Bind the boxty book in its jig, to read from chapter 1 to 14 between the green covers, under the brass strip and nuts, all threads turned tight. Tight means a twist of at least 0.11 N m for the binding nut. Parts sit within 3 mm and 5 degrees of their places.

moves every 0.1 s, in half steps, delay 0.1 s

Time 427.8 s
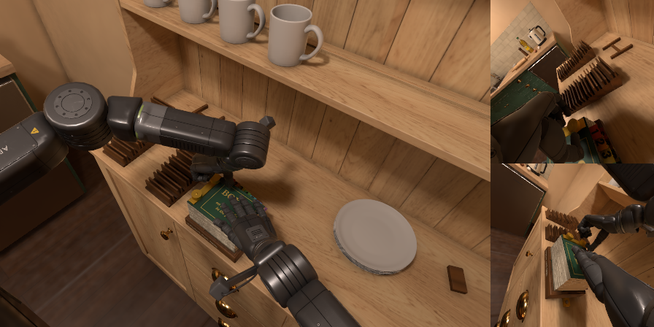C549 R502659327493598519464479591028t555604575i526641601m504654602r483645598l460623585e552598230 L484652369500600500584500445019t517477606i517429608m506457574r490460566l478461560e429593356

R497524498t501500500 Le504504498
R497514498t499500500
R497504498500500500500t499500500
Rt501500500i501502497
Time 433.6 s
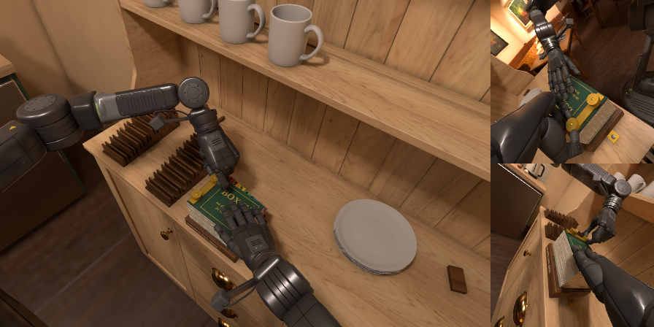C549 R502664329491596526465472590030t556604574i527644596m504654601r482645598l460623585e552602230 L485652369501600500443501582013t517473607i518436609m506455562r489457556l478458551e400610373

Rm502481518r500497503 L497500501502464501500t499503500i499496500e464492512
L496500502502438501500t499506501i499494500m500501505r500502503l500501501
Rm501480518r500497503 L495500504502418501500t499504499m500501506r500502506l501502505
Rm501481517 L495500504500408500500t500501499i500497499m500500506r500501504l500502504
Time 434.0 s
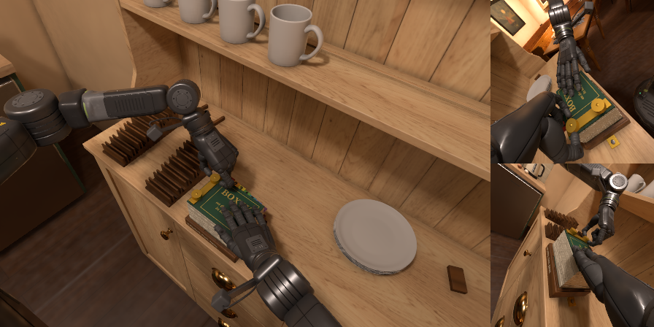C549 R502664328491596526465472590030t556604574i527644596m504654601r482645598l460623585e552602230 L485652369499600501415499553021t516478608i517430608m506456566r490459559l478459552e390608376

Rm501480518 L496498502498412499500m500500506r500500503l501501506e454462508
L497498501499414497500m500500505r500500502
L499500502500416500500m500501505l501500504e483466502
L499500502500416500500r500500502
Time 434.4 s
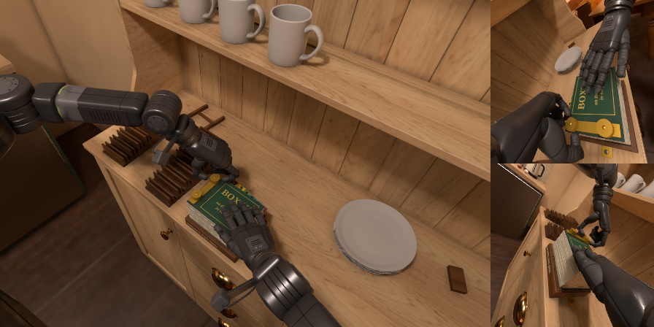C549 R502664329491596526465472590030t556604574i527644596m504654601r482644598l460623585e552602230 L485652369499600501400499494020t517477606i517429607m506456573r490459562l479461558e383601377

Rm502480517 L499500502500414500500r500500502
L499498502501406498500r500500502
Rm502479518r501498502 L499498502501398498500r500500502
L499498502500394500500
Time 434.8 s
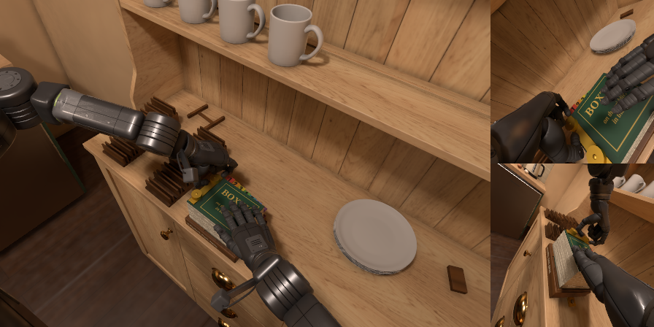C549 R502664329491596526465472590030t556604574i527644597m504654601r482644598l460623585e552602230 L484652369500600500424500435020t517477606i517429607m506457574r490459565l479460559e390598376

L499500502500390500500
Ri500498501 L498500499500390500500e593498470
L497500498500390500500
Ri500498502r500498502 L497500498500392500500e595478455
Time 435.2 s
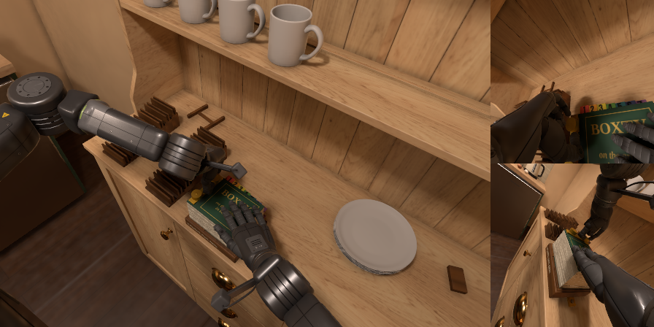C549 R502664329491596526465472590030t556604574i527643596m505654601r483644598l460623585e552602230 L484652369501600500492500400019t517477606i517429607m506457574r490459565l479460559e407598370

L497502498499392502500e590454447
Ri499499502m501479518 L500496500502390501500
Ri499497503r500498503 L500498500500396500500t500497500i500503500
Ri499497503 L498500499499414502500t501495500i500505500e552514461
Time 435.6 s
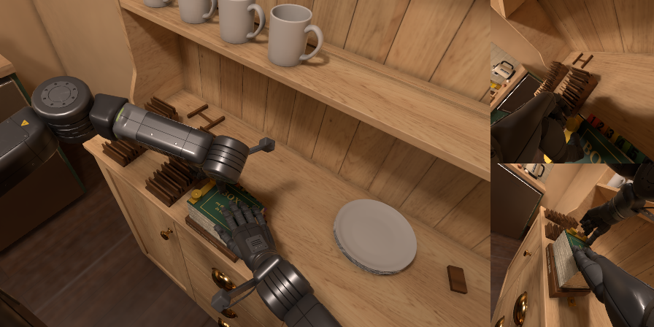C549 R502664328491596526465472590030t556604574i527644596m505654601r483644598l460623585e552602230 L484652368500600501556501417019t517477606i517429607m506457574r490459565l479460559e420593363

Rm501478519r500498503 L497500501499438502500e540490465
Rr500498502 L499498502500466500500i501505500
Rr500499501 Li500505500
Ri500497503 L497500501500498500500t500499500
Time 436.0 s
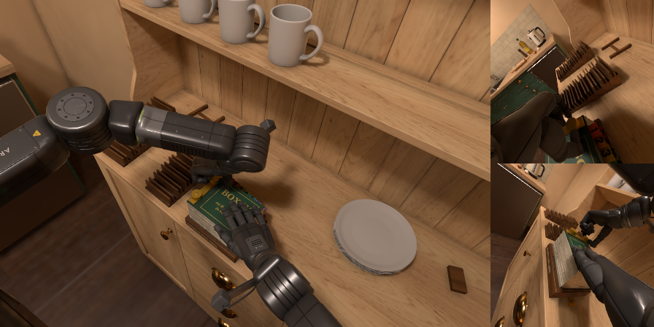C549 R502664329491596526465472590030t556604574i527643597m504654601r483644598l460623585e552602230 L484652368500600501583501445012t517472606i518435608m506457574r490459565l479460559e429594356

Ri500497504 Lt500498500i500499500
Lt500500499i500502499
Lt500497498i501505498m500500497r500500498l500500498
Ri500498503r499499501 Lt500494497i501508496r500500497
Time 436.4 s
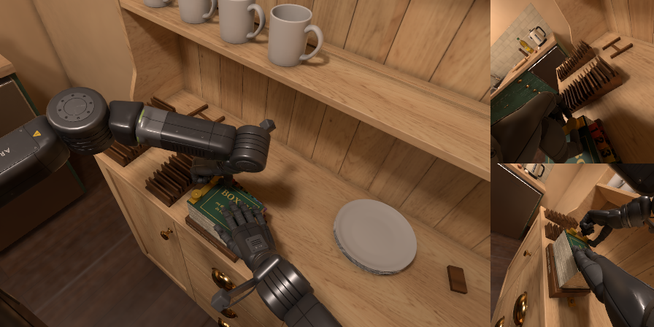C549 R502664329491596526465472590030t556604574i527643597m504654601r483645598l460623585e552602230 L484652368499600501584501445010t517472606i518436608m506457574r490459565l479460559e429594356

Li501507497m500500497l501500497
Ri500498502 L499500502498514499500t501493498i502508497m500500497r500500497
Ri499495505r500499501 L499500502498534499500m500500497r500500497l501499498
L498500503500562500500m500500497l500500498e466496527
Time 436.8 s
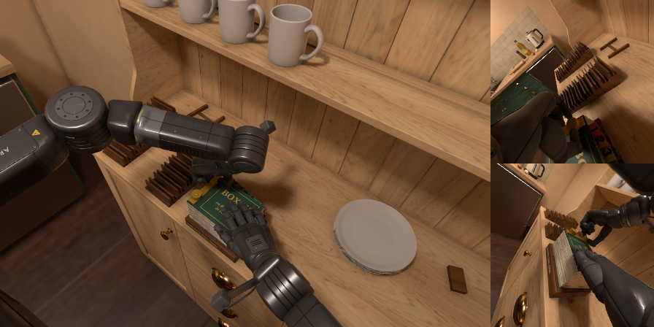C549 R502664328491596526465472590030t556604574i527643597m504654601r482645598l460623585e552602230 L484652368500600500577500436009t518470606i518436608m506457569r490459561l479460556e427593358

Ri500498502 L497500505500588500500i501509496m500500497r500499497l500500498e451476534
L500502504500602500500
L500502504500608500500m500500497r500499497l500499498
Rm502478519 L500502504499608502500
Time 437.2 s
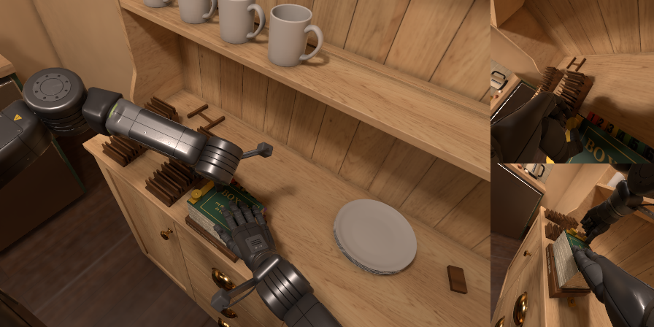C549 R502664328491596526465472590030t556604574i526643597m504654601r482644598l460623585e552602230 L484652369500600501519501402009t518470606i518436608m506457566r490459559l479460554e415588365

L501502503499610502500m500500497r500499498l500499498
L501502503497608501500
L502502501497608501500
Rr500500501 L502502501498606499500t499494497m500499499r500499499l500499499e415510523
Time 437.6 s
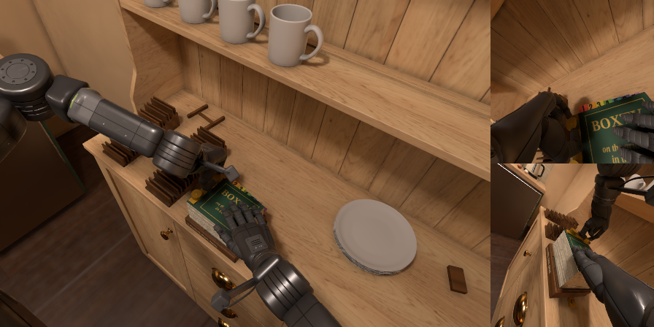C549 R502664329491596526465472590030t556604574i527643597m504654601r482645598l460623585e552602230 L484652369499600500453500412009t519470606i518436608m506457564r490458557l478459552e401588372

L500502500498604499500
Rm501477520 L501502498500596500500
Rr500497503 L501502498500588500500
Rr501496503 L501502498498580499500
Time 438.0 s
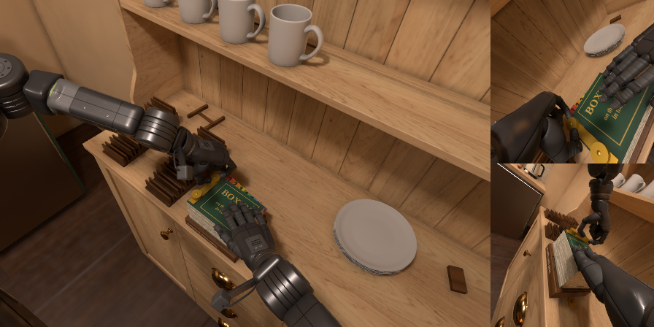C549 R502664329491596526465472590030t556604574i527643597m504654602r482645598l460623585e552602230 L485652369499600501404500472009t518470606i518436608m506456563r490457556l478458551e385592376

Rr500497502 L500500500497578501500
Rm501478519r500500499 L501500498499576502500
L503500499500578500500e520572502
Ri500498501r500501499 L501500498500588500500e541584496
